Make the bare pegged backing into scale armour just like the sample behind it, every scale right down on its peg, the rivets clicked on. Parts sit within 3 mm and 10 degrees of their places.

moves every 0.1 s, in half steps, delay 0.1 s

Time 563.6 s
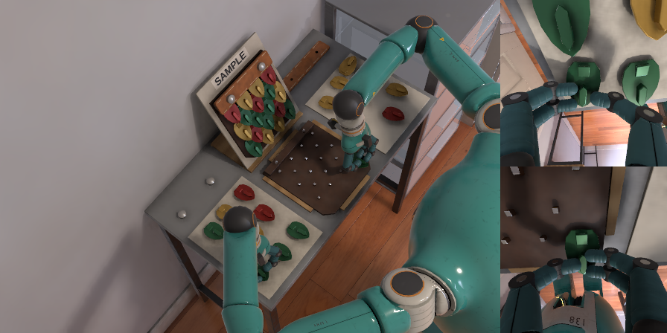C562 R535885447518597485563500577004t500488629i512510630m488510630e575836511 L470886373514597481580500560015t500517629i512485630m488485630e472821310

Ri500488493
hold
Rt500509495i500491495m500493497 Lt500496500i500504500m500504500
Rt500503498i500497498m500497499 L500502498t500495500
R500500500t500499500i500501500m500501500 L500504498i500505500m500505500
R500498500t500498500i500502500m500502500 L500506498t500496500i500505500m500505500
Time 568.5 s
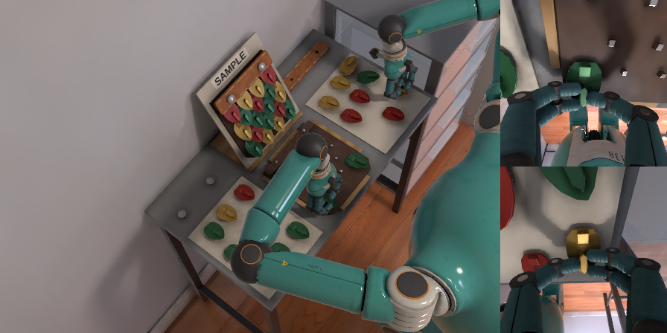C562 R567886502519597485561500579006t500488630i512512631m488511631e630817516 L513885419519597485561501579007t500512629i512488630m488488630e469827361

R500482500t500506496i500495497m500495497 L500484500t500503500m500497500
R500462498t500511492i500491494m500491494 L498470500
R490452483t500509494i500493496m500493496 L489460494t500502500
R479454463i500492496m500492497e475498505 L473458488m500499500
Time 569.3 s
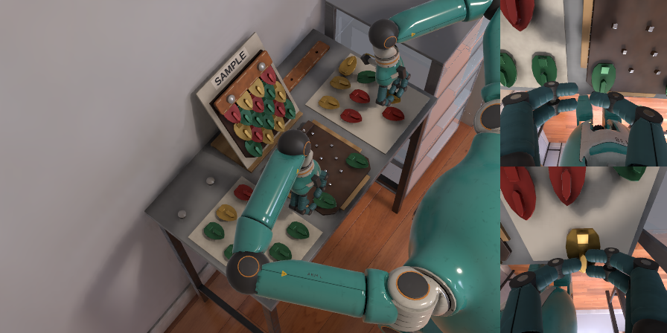C562 R557873485519597485561500579004t500489629i512510630m488510631e620818518 L501874414519597485562500579014t500516629i512485630m488485631e468821354

R437500397t500511493i500490495m500490495 L423500469500502500500
R438500395e381524488 L423502469
R438500395i500490494 L423504469500502500500
R437502397500502502500t500512492i500489494m500490494 L423508469
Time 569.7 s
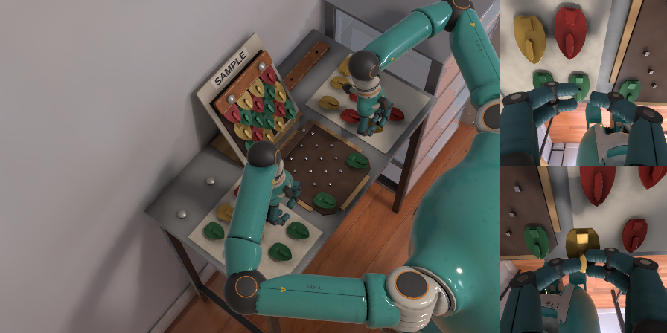C562 R544873463519597485562500579004t500489629i512510631m488510631e595826518 L485874408519597485563500578014t500516629i512485630m488485631e466821343

R438510395 L423520469
R441518399m500489494 L427528472500502500500e500506472
R454522423t500513492e421516455 L442528478e500504482
R470522450t500513491i500488493m500489493e454510470 L461522487
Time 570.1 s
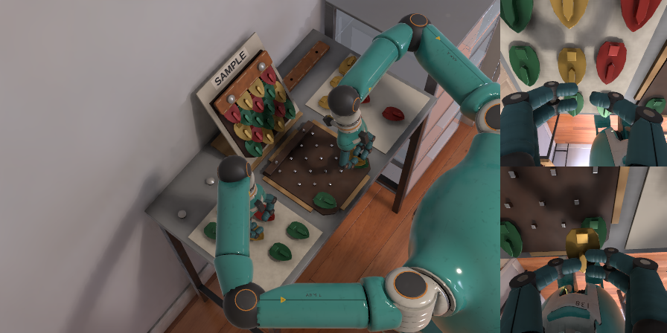C562 R531876441519597485562500578004t500489629i512510631m488510631e569830508 L469878401519597485564499577014t500516629i512485630m488485631e466822337

R485512476 L483512494
hold
L500500500
hold
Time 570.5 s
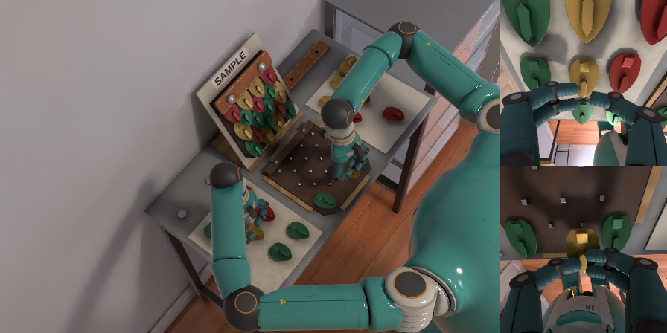C562 R528878436518597485562500578004t500489629i512510631m488510631e563832504 L466881400519597485564500577014t500516629i512485630m488485631e466823335

hold
hold
R497516504498502498500 L504510499
R497530506 L507518495500502500500
R499530506 L507522495
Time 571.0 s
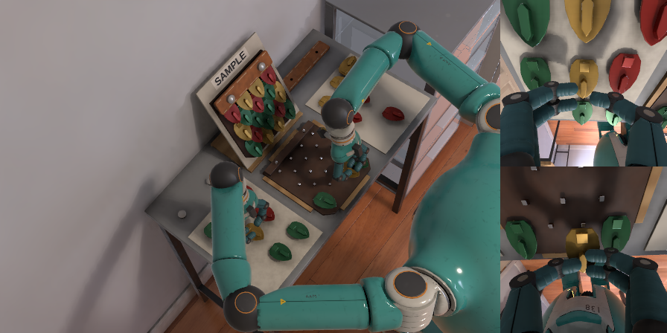C562 R528879436519597485563500578004t500489629i512510631m488510631e563832504 L466881400519597485564500577014t500516629i512485630m488485631e466824335

R500522502 L504518497
R500520500 L504516499
R498518500 L502512498
hold
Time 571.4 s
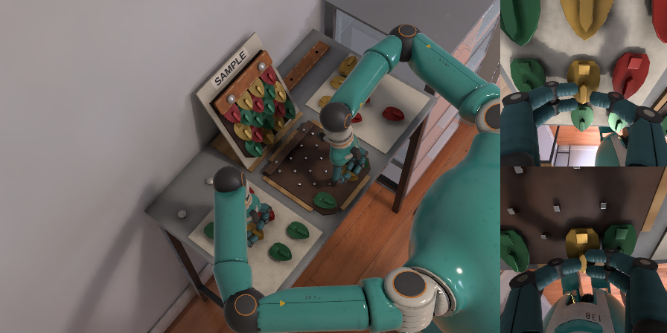C562 R528884437519597484563500578004t500489629i512510631m488510631e564836505 L467885399519597485564500577014t500516629i512485630m488485631e466825334

R500504500 L500502498
hold
hold
R500502500t500510494i500491495m500491495 L500502502t500496500i500504500m500504500
Rt500503498i500497498m500497498 L500504502t500495500i500505500m500505500
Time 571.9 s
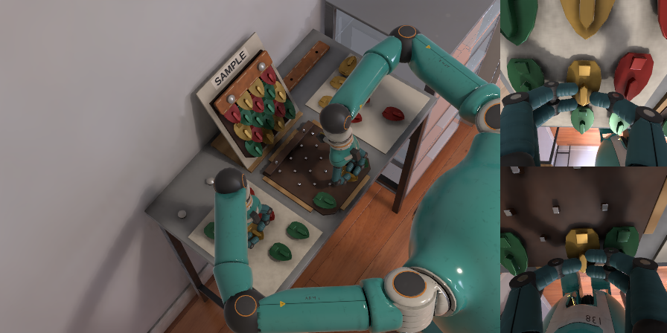C562 R528885437519597484563500578004t500489629i512510631m488510631e564836504 L467886399519597485564500577014t500516629i512485630m488485631e466826334

R500500500t500499500i500501500m500501500 L500504500m500505500
R500496500t500498500i500502500m500502500 L498500500t500499501i500505500m500505500
R500484500t500497500i500504500m500503500 L500482500t500499499i500501499m500502499
R502470502t500496500i500504500m500504500 L504462501t500494496i500505497m500505497
